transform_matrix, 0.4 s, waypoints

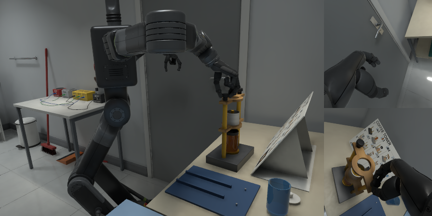R 400 -265 308, 0 1 -100, 100 -9 0, 20, tips 14 29 124, 24 64 126, 6 64 125, -10 40 58, -21 41 52. L 323 426 345, 0 0 -100, -100 -10 0, 70, tips 15 -4 124, 24 -89 126, 6 -90 126, -10 -40 66, -22 -39 59. Base. Camera 41 -1089 503, 12 96 -27, 99 -14 -5
right matrix: 0.093 0.996 -0.002 0.400 0.996 -0.093 0.007 -0.265 0.007 -0.003 -1.000 0.308; gripper: 0.020; thumb: 0.014 0.029 0.124; index: 0.024 0.064 0.126; middle: 0.006 0.064 0.125; ring: -0.010 0.040 0.058; little: -0.021 0.041 0.052
left matrix: 0.100 -0.995 0.004 0.323 -0.995 -0.100 -0.001 0.426 0.001 -0.004 -1.000 0.345; gripper: 0.070; thumb: 0.015 -0.004 0.124; index: 0.024 -0.089 0.126; middle: 0.006 -0.090 0.126; ring: -0.010 -0.040 0.066; little: -0.022 -0.039 0.059
base: 0.000 0.000 0.000

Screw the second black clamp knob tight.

right matrix: 0.848 0.529 0.002 0.401 0.529 -0.848 0.005 -0.263 0.005 -0.003 -1.000 0.309; gripper: 0.005; thumb: 0.017 0.046 0.120; index: 0.023 0.056 0.123; middle: 0.006 0.057 0.122; ring: -0.010 0.042 0.056; little: -0.021 0.042 0.051
left matrix: 0.100 -0.995 0.002 0.324 -0.995 -0.100 -0.002 0.427 0.002 -0.002 -1.000 0.344; gripper: 0.071; ring: -0.010 -0.040 0.065; little: -0.021 -0.039 0.059
